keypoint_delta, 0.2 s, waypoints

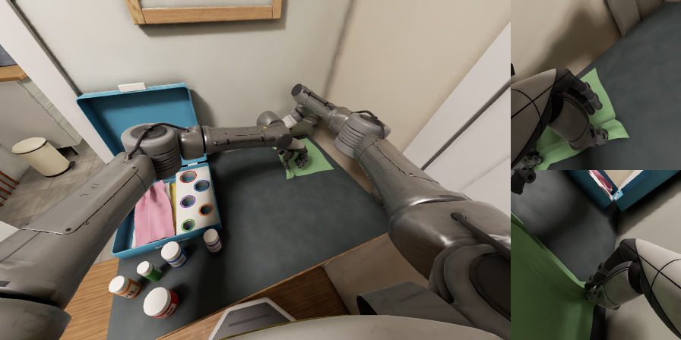R 117 526 692, -9 99 13, -95 -5 -31, 0, tips 17 41 134, 25 53 135, 6 52 136, -11 51 132. L 160 505 511, 1 100 0, -96 1 -29, 34, tips 14 -25 134, 25 -76 135, 6 -76 136, -12 -76 132. Base. Head -12 46. Camera 556, 0 72 69, 100 0 0

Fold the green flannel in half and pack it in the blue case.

R500500500t501514495i497490496m500494497r500501500 L501502501504500501495501498t500501500i500500500m500500500r500500500 B500500500
